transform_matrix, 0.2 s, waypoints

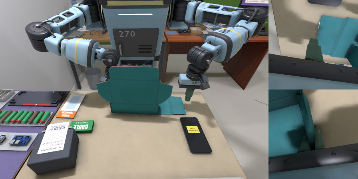R 429 -99 821, 21 0 -98, -3 -100 0, 9. L 445 256 849, 1 0 -100, -8 -100 -1, 0. Base. Camera 949 25 1293, -79 -4 -62, -4 100 -1
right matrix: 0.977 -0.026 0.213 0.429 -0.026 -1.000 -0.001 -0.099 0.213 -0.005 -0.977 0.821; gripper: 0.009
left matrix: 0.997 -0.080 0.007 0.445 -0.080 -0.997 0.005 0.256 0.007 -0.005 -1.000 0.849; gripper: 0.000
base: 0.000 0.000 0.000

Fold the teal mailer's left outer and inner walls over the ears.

right matrix: 0.978 -0.024 0.207 0.429 -0.025 -1.000 0.004 -0.099 0.206 -0.010 -0.978 0.818; gripper: 0.007
left matrix: 0.999 -0.033 -0.001 0.445 -0.033 -0.999 0.005 0.263 -0.001 -0.005 -1.000 0.817
